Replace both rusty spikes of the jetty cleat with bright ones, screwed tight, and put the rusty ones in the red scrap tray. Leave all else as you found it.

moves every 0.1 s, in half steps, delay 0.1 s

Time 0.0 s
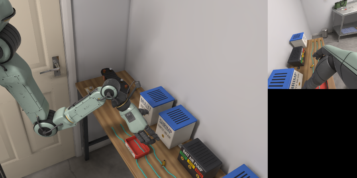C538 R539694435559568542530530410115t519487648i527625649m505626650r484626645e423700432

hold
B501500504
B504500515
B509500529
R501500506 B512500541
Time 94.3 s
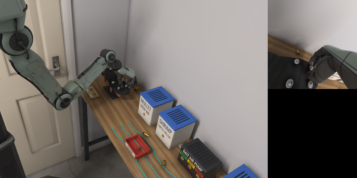C538 R509723542500600499595501532024t520534649i531578650m508577650r486550574e427696471

R501500498503432500500
R500500500502434501500
R502500501502432501500
R503500500502430501500
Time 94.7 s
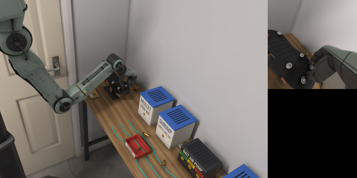C538 R509723542500600499566500575023t520535649i531577650m508577650r487548579e430696467

R501500498502428501500
R501500498500426503500t499501500
R503500500499422502500
R502500501500420500500
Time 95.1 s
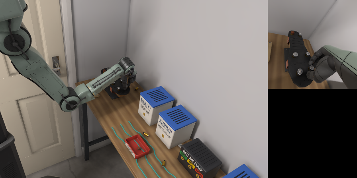C538 R510723542501600500523500597023t520535648i531577650m508577650r486548579e441692468

R502500501500420503500
R503500500500422503500
R503500500499420502500
R500498500499420502500t500499500
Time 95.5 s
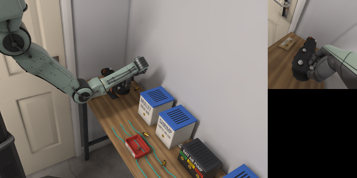C538 R510723542500600500456500590021t520536648i531577650m508577650r486548579e455682475

R500498500499436502500
R500498503500456500500
R499498502500472500500
R498500499498486499500
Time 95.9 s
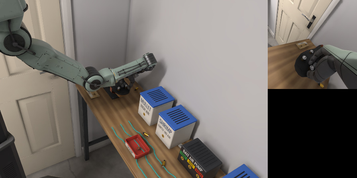C538 R510723543500600501419499558022t520535648i531577650m508577650r486548579e466670483

R500500500500494500500
R500500500
hold
hold
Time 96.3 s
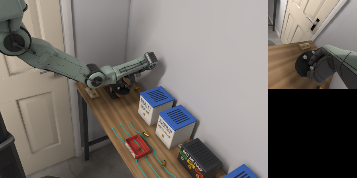C538 R510723542500600500415499552022t520535648i531577650m508577650r486548579e467668485

Ri500499500m500499500
R500500500498502499500t500503500i500495500m500496500
Rt500504500m500495500
Ri500494500m500495500
Rt499504500i500494500m500495500
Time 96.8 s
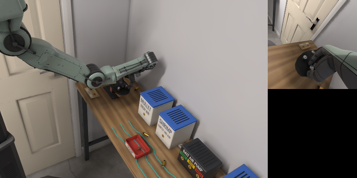C538 R510723542500600500415500553017t520537648i531573650m508574650r486548579e467668485

Rt499504500i500494500m500500499
R500500500500504500500i500500499m500501499
R501500498500508500500t501506498i499496498m500496498
R501500498500520500500t502517494i498490496m500489496r500500497
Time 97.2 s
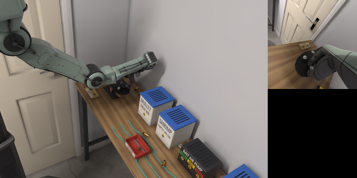C538 R510722543500600500415500553012t519540649i531570651m508572650r486548579e466669484

R500500500500536500500t503522492i497486496m499486495r500500496
R500500500500554500500
R500500500500570500500t503524491i497486495m499487495r500500497
R500500500501578498500t504527489i497485494m500486494r500500497
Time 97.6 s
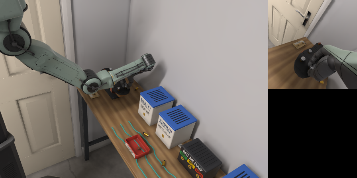C538 R510723542500600499434500575008t519542648i531569650m508570649r487548576e461676479

R501500498501578498500t504531487i497484493m500485493r500500497
R500500500500578500500r500501497
R498500499500578500500t504530487r500501497
R498500499501576498500r500501497
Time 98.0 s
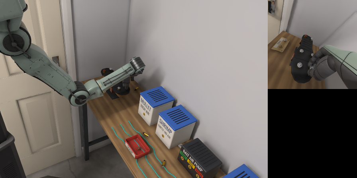C538 R510723542499600500488500599008t520542648i531568650m509570650r487549572e448688471

R498500499500574500500
R500500500500572500500r500501498
R500500500498570499500
R500500500498570499500
